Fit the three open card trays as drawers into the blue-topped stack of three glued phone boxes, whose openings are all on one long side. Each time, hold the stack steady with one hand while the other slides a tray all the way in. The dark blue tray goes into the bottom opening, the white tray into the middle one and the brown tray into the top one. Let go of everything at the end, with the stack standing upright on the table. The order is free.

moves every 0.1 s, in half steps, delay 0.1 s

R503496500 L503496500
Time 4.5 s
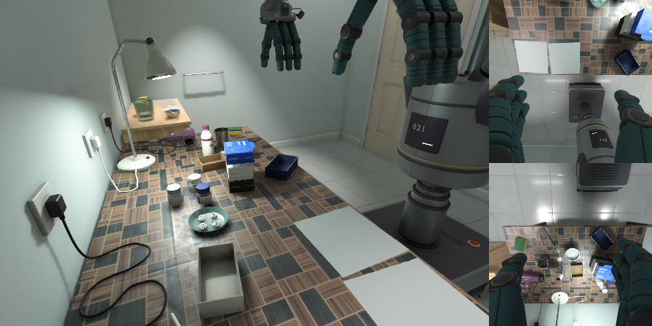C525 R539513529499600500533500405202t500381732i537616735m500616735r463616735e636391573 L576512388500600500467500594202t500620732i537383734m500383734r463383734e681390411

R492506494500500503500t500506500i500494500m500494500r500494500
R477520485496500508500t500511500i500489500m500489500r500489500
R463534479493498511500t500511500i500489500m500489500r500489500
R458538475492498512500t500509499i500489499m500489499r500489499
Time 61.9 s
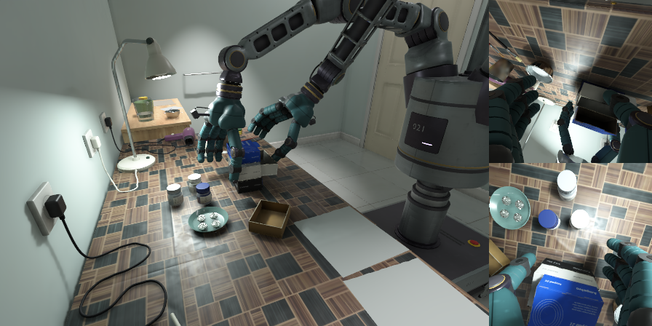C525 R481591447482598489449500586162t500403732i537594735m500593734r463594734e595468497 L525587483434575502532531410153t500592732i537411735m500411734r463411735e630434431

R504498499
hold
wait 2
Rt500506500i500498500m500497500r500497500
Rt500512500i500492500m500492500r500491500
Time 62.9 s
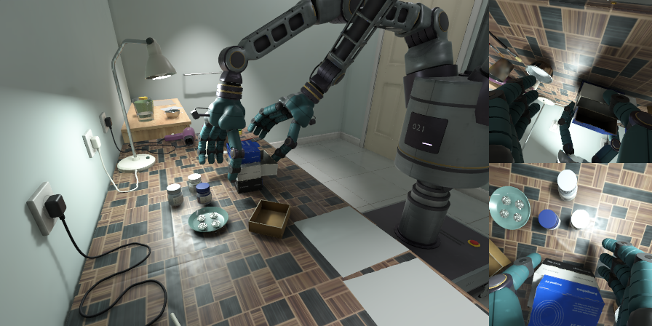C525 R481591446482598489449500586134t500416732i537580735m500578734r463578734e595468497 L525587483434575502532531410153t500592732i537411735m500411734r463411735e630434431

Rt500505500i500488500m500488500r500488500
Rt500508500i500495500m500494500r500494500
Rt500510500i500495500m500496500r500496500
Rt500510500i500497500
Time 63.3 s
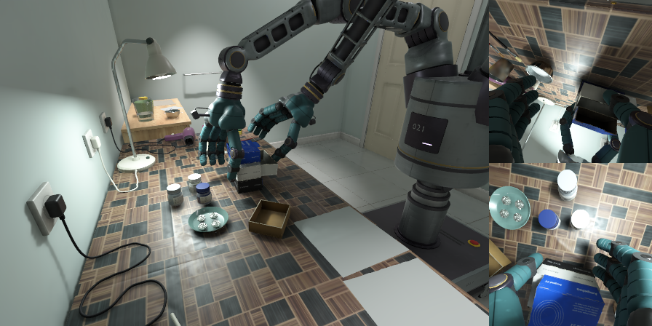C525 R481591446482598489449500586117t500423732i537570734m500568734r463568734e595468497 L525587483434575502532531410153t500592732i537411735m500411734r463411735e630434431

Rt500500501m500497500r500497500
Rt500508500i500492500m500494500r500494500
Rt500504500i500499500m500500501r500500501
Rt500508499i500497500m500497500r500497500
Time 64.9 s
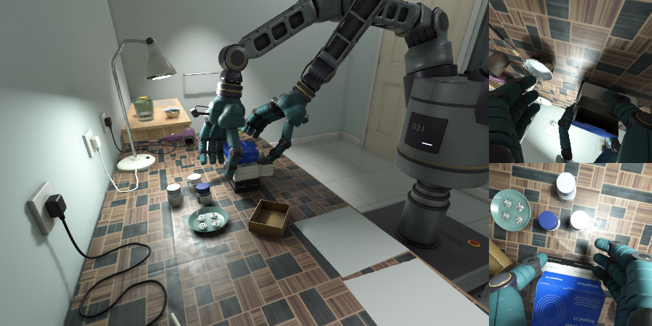C525 R481590446482598488450501587107t500431732i537566734m500567734r463567734e595467497 L519586482436577501536531412154t500594731i537411735m500411734r463411735e629434435

Lt500497501
hold
Rt500502500i500498500m500498500r500497500 Lt500497500
Rt500503500r500498500 L489494493
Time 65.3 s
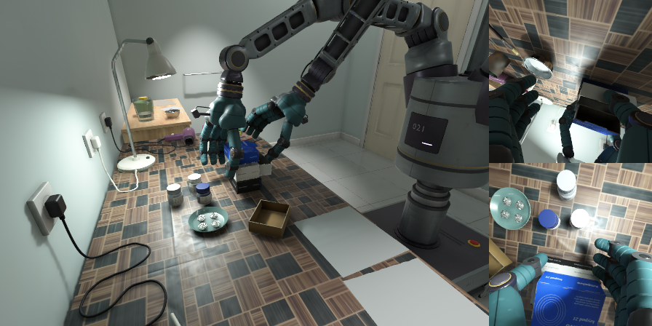C525 R482591447482598488450501587107t500431732i537566734m500566734r463567735e595467497 L518586482435576501534531411153t500593732i537411735m500411734r463411735e629434435

R510500502t500510499i500495500m500495500r500495500 L482494491e494512500
R510500502t500517498i500491499m500491499r500490499 L475494489e494514502
Rt500517498 L468494487t500498501e492518496
Rt500509499i500495500m500495500 L461494485e491522489
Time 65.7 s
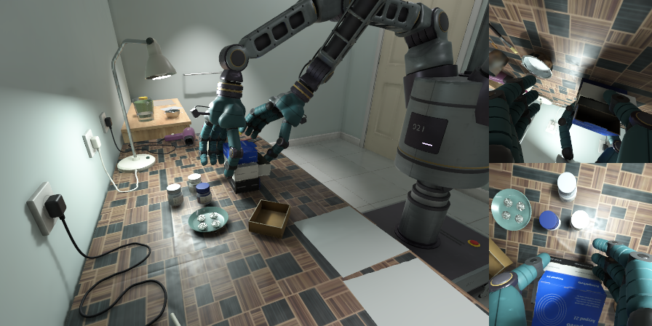C525 R481590446481598488450501586087t500443731i537558734m500559734r463568735e595467497 L516587481436577501536531412153t500593731i537411735m500411734r463411735e629434438

Rt500500501i500501501m500500501r500491500 L456492482e490526485
Rt500494501i500503501m500503501r500495500 L460494484t500496501
Rt500493501i500504500m500504500r500497500 L461492485
Rt500493501r500499500 L464494486
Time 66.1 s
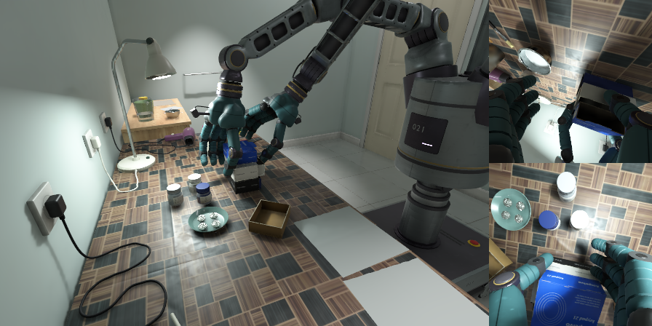C525 R482591447482598488450501586089t500443731i537560735m500560734r463562734e595467497 L509586479436577500536530412153t500593732i537411735m500411734r463410735e628435440

Rt500494501i500503500m500503500r500501500 L474498488t500496501
Rt500494500 L477494491
Rt500494500 L479496491
Ri500501500m500501500
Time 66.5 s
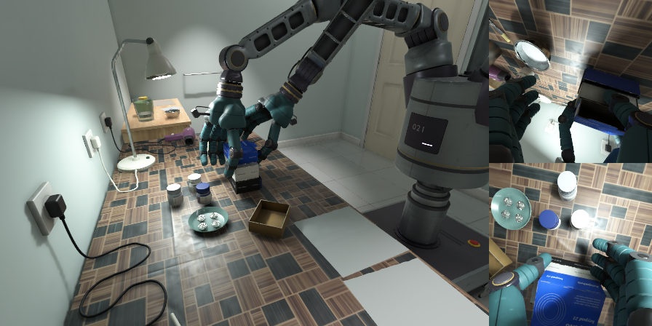C525 R481591446482598488449501586094t500440731i537562735m500562734r463562734e595467497 L506586478436577500536530412153t500592732i537411735m500411734r463410735e627436441

hold
Rr500502500
Rt500495500i500501500m500501500 L489494493
Lt500495500i500502500m500503500r500502500
R510500502t500488501i500508501m500508501r500509501 L495494497t500497500i500501500r500501500
R508500501501498502500t500473502i500522501m500522501r500523501 L502494499t500489501i500505501m500506501r500505501
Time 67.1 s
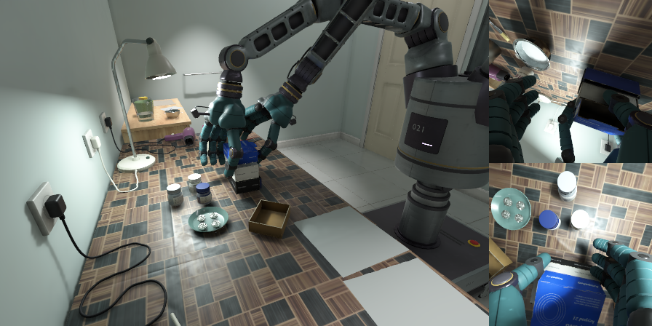C525 R481591446482598488449501586097t500438731i537563735m500563734r463562735e595467497 L506586478436577500536530412151t500592732i537411735m500412734r463411734e627436441

R506500500500496503500t500467501i500529500m500529500r500529500 L508496501t500479501i500510501m500510501r500510501
R502498499500496503500t500469499i500526499m500526499r500524498 L514496504t500475501i500512501m500512501r500513501
R499496498500496506500t500476497r500519498 L521496506t500482500
R497494497t500488498r500509499 L529496507t500512499i500495499m500493499r500495499
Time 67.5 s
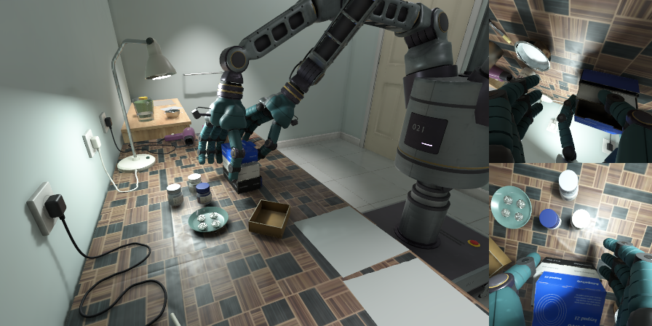C525 R481591446481597487447501585159t500406733i537593735m500593735r463591735e595466498 L508586479434575502533530410121t500572733i537421736m500423735r463422735e628437437

Rt500496500 L549500503497504497500
Rt500502500 L571502495495506494500
L586504474489510491500m500497500e519464494
L591506449486514486500e524456501
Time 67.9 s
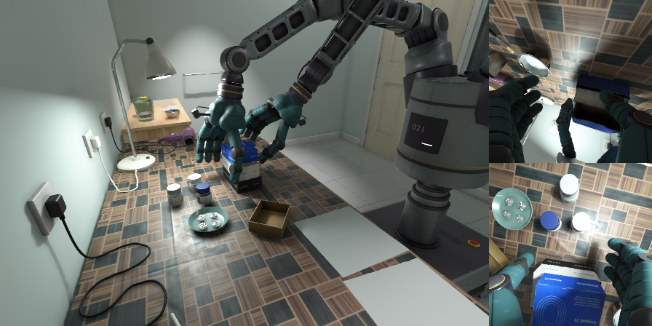C525 R481591446480597487447500585168t500400732i537596735m500596735r463597734e595466497 L519587479436577502530527409143t500586732i537415735m500415734r463415734e631432433

R503494500498500501500 L580506427483520483500e527454504
L566508407482522481500
L544502394480524483500
L527500390481526484500
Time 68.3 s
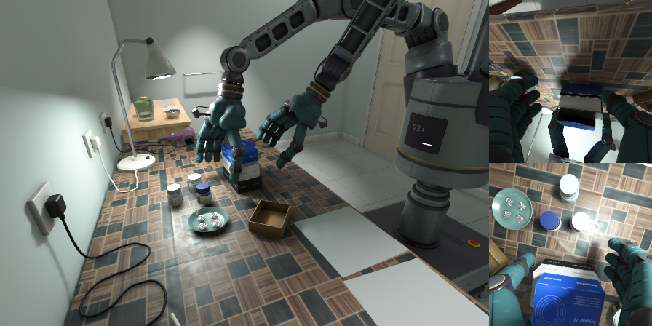C525 R481591446479597487447500585167t500401732i537596735m500596735r463597734e595465498 L534589463444583501517513402144t500587732i537415735m500415734r463415734e637423430

L511496386483528486500
L501496387485528489500
L490492386488526492500
R503496500 L487496385489526493500
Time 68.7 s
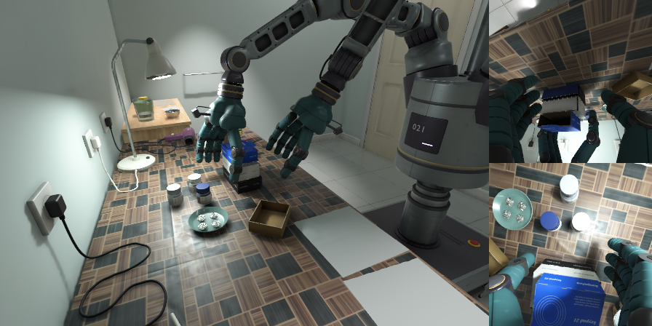C525 R481591446479597486447500585167t500401732i537596735m500596735r463597734e595465498 L536589440451587504496502400144t500587732i537415735m500415734r463415734e640419428

L481496388490524495500e487522488
L478498390492524496500e487532469
R515496506502504496500 L476498392496522498500e490538448
R529496512504510492500 L478498390498520501500e494546431
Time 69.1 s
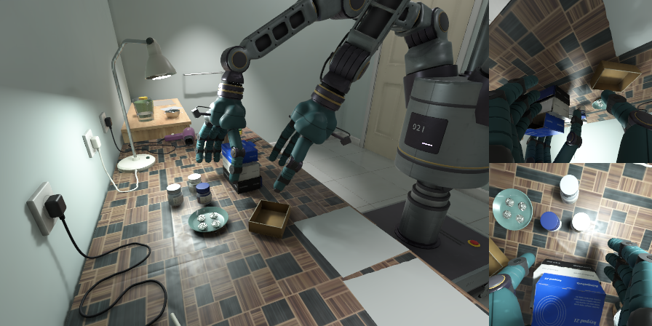C525 R481591446479597487447500585167t500401732i537596735m500596735r463597734e595465498 L532589417456589509476498403144t500587732i537415735m500415734r463415734e639424421

R539496515505514490500 L482500389503516503500
R544496515507516489500 L488506390508514504500e500560419
R544496515507516486500 L498508405512508505500
R544494518508516485500 L508510425515502506500
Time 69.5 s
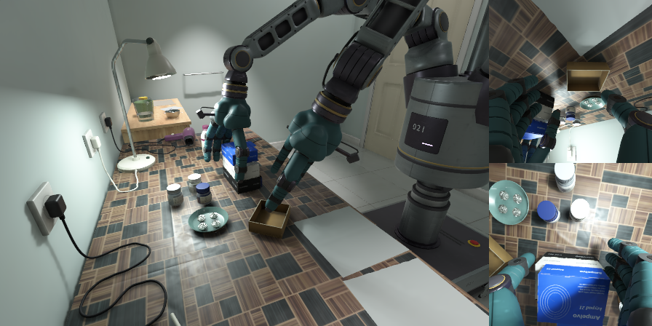C525 R489591449485598491456501590167t500401732i537596735m500596735r463597734e598460495 L528590395458589518464502407144t500587732i537415735m500415734r463415734e639434406

R541496518507516486500 L509508461511498507500
R534496513507512489500 L502500487
R522496510505508493500 L500494503
R509498508502502496500
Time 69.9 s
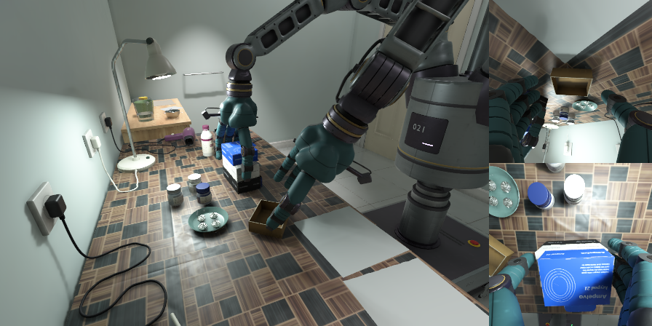C525 R496591451492600497466500594167t500401732i537596735m500596735r463597734e599459493 L529591387456586524463507407144t500587732i537415735m500415734r463415734e641437398

hold
R500498503
L503496503
Rt500502500i500498500m500498500r500497500 L503498503t500495500i500502500m500502500r500503500
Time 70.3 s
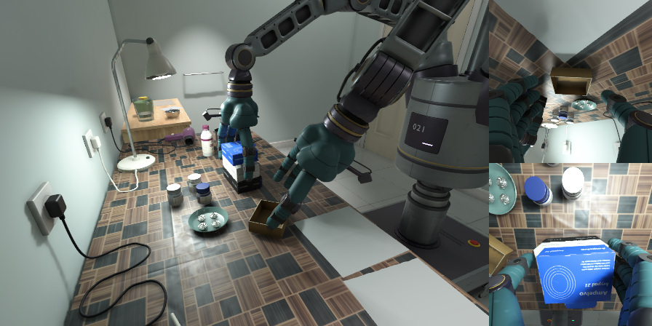C525 R497592452493600497466500594167t500401732i537596735m500596735r463597734e598461494 L529591387455586523464506407144t500587732i537415735m500415734r463415734e642437398

R503494503500494500500t500508500i500492500m500492500r500491500 L504516505t500489500i500508500m500508500r500508500
R501494502500490500500t500512500i500488500m500488500r500487500 L505536506t500486500i500512500m500512500r500512500
R500496503500488500500i500488500m500488500r500487500 L505546506t500491500i500512500m500512500r500513500
R498496504500488500500t500508500i500495500m500495500r500494500 L504540505500498500500t500495500i500512500m500512500r500512500
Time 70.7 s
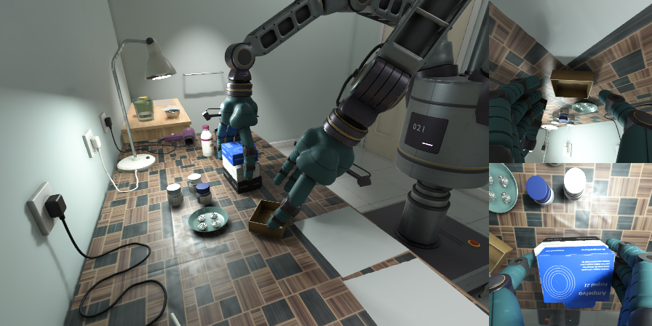C525 R496591452493600497462500592150t500409732i537587735m500588734r463588734e598461494 L529597388456587523463506407125t500577732i537424734m500424734r463424734e640441397

Rt500505500i500495500m500495500r500501500 L503532503t500497500i500505500m500505500r500505500
Rt500503502r500495501 L501526502t500496500i500505500m500505500r500505500
Rt500514502i500490501m500490501r500488501 L503514500t500493500i500504500m500504500
Rt500525502i500485501m500485501r500482501 L503504503t500498500i500505500m500505500r500505500
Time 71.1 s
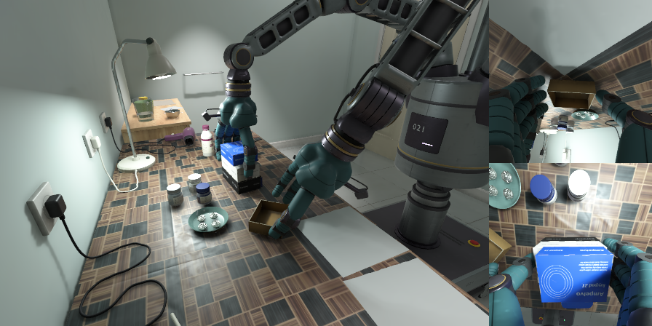C525 R496591452494600496458500591145t500411732i537584734m500584734r463584734e598461495 L530604388456587524464507407113t500573732i537432734m500432734r463432734e639445396

R504498502500504500500r500485501 Lt500488500i500510500m500510500r500509500
R501498502500508500500t500528500i500483500m500483500r500482500 Lt500483498i500513499m500513499r500513499
R501498502501512502500t500527500i500484500m500484500r500483500 Lt500486499i500511500m500510500r500509500
R500498503501516502500t500524500i500486500m500485500r500485500 Li500509500m500513499r500507500
